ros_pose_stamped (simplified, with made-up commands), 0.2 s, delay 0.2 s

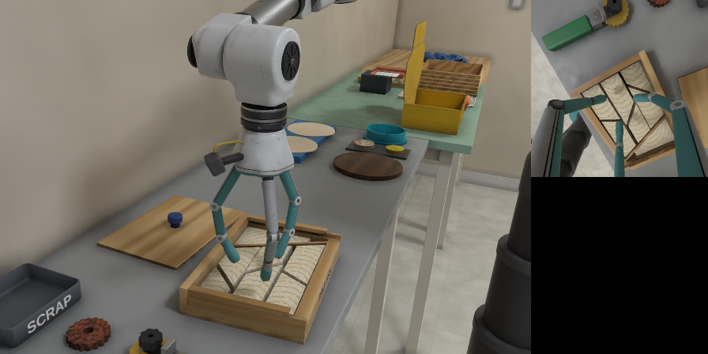R 373 228 71, -1 -2 -100, 63 -78 1, 59, tips 0 -35 199, 32 19 200, -31 18 200. Base. Camera 96 818 463, 39 -84 -37, -90 -43 4
pose: {position: {x: 0.3728, y: 0.2281, z: 0.0710}, orientation: {x: 0.943, y: 0.331, z: -0.006, w: 0.009}}
gripper: {position: 0.0592}
thumb: {thumb_x: 0.0000, thumb_y: -0.0354, thumb_z: 0.1992}
index: {index_x: 0.0325, index_y: 0.0186, index_z: 0.1998}
middle: {middle_x: -0.0305, middle_y: 0.0176, middle_z: 0.1995}
base: {forward: 0.0000, left: 0.0000, turn_left: 0.000}

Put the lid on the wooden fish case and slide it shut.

pose: {position: {x: 0.4697, y: 0.1682, z: 0.0725}, orientation: {x: 0.862, y: 0.506, z: -0.006, w: 0.004}}
gripper: {position: 0.0283}
thumb: {thumb_x: 0.0000, thumb_y: -0.0204, thumb_z: 0.1962}
index: {index_x: 0.0118, index_y: 0.0070, index_z: 0.1948}
middle: {middle_x: -0.0119, middle_y: 0.0067, middle_z: 0.1946}
